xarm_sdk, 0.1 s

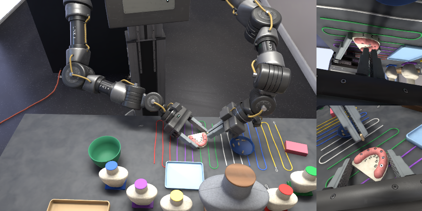R 616 99 19, 58 69 -43, 76 -65 0, 73. L 636 134 56, -13 -64 -76, 96 -27 7, 4. Camera 1187 -133 759, -71 11 -69, 17 99 -2
right.set_servo_cartesian([616.1, 98.6, 18.6, -179.9, -64.4, 49.6])
right.set_gripper_position(563)
left.set_servo_cartesian([635.9, 134.1, 56.1, 175.0, 40.7, 71.3])
left.set_gripper_position(31)

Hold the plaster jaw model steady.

right.set_servo_cartesian([616.3, 98.7, 17.4, -179.9, -64.3, 49.6])
right.set_gripper_position(470)
left.set_servo_cartesian([636.2, 133.5, 50.5, 175.1, 40.2, 71.4])
left.set_gripper_position(30)
